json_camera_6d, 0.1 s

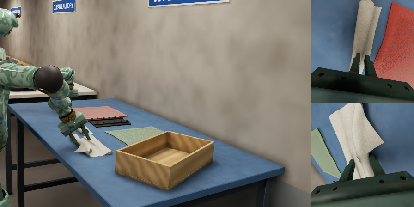R -318 165 1465, 36 82 45, -76 54 -36, 44. L -529 30 2023, -5 98 20, 84 -6 54, 14. Base. Camera 496, 6 -98 -20
{"right": {"position": [-0.318, 0.165, 1.465], "rotation": [0.541, 0.212, -0.814, -0.760, 0.538, -0.364], "gripper": 0.044}, "left": {"position": [-0.529, 0.030, 2.023], "rotation": [-0.536, -0.193, 0.822, 0.842, -0.062, 0.535], "gripper": 0.014}, "base": [0.000, 0.000, 0.000]}

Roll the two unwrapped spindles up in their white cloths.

{"right": {"position": [-0.313, 0.165, 1.469], "rotation": [0.541, 0.205, -0.816, -0.756, 0.542, -0.366], "gripper": 0.044}, "left": {"position": [-0.529, 0.031, 2.024], "rotation": [-0.536, -0.193, 0.822, 0.842, -0.063, 0.535], "gripper": 0.014}, "base": [0.000, 0.000, 0.000]}
